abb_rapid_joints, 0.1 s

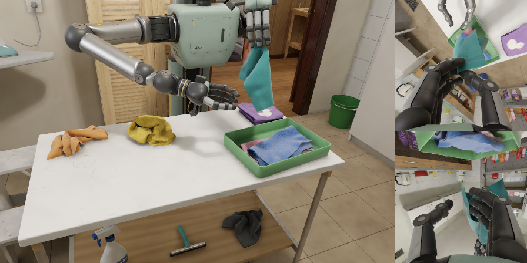R joints 102 71 -119 119 7 3 -6, 613 -150 987, 63 75 -18, -77 64 1, 31, tips 0 -25 145, 23 24 147, 0 24 147, -23 24 147. L joints 147 -11 -125 61 -70 52 119, 598 -62 1173, 33 -1 -94, -70 66 -26, 0, tips 0 5 143, 23 -2 144, 0 -13 148, -23 -1 144. Torso joints 604. Base. Camera 1327 -592 1374, -78 36 -51, 40 92 3
T_ROB_R: MoveAbsJ [101.7,71.5,-119.0,119.1,6.9,3.1,-5.9], vmax, fine, tool0;
T_ROB_R: g_MoveTo 31.4;
T_ROB_R: Set_thumb [0.0,-24.8,144.8];
T_ROB_R: Set_index [23.0,24.4,146.7];
T_ROB_R: Set_middle [0.0,24.3,146.6];
T_ROB_R: Set_ring [-23.0,24.2,146.5];
T_ROB_L: MoveAbsJ [146.8,-11.4,-124.6,61.0,-70.4,52.1,118.9], vmax, fine, tool0;
T_ROB_L: g_MoveTo 0.0;
T_ROB_L: Set_thumb [0.0,4.6,143.1];
T_ROB_L: Set_index [23.0,-1.7,143.8];
T_ROB_L: Set_middle [0.0,-12.5,147.6];
T_ROB_L: Set_ring [-23.0,-1.4,143.9];
Set_torso [603.5];
Set_base [0.0,0.0,0.0];

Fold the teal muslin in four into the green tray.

T_ROB_R: MoveAbsJ [100.7,69.0,-118.0,122.1,7.9,-7.6,-4.7], vmax, fine, tool0;
T_ROB_R: g_MoveTo 29.5;
T_ROB_R: Set_thumb [0.0,-24.3,144.8];
T_ROB_R: Set_index [23.0,22.9,146.2];
T_ROB_R: Set_middle [0.0,22.9,146.5];
T_ROB_R: Set_ring [-23.0,22.8,146.4];
T_ROB_L: Set_thumb [0.0,-2.8,139.7];
T_ROB_L: Set_index [23.0,-1.4,144.0];
T_ROB_L: Set_middle [0.0,-1.7,143.7];
T_ROB_L: Set_ring [-23.0,-1.0,143.8];
Set_base [0.0,0.2,0.0];
